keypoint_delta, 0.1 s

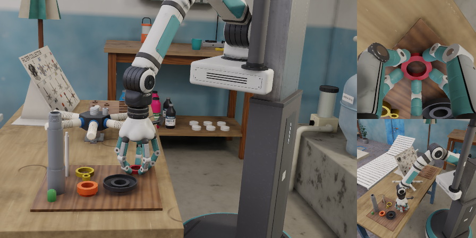R -94 466 1129, 0 100 0, -5 0 -100, 42, tips 0 -29 146, 28 -9 146, 17 24 146, -17 23 146, -28 -9 146. Base. Camera 482, 2 27 96, 100 -6 0

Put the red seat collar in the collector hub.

R498482504499499485500499515t500512494i482506491m489483491r511484491l518506491 B500500500
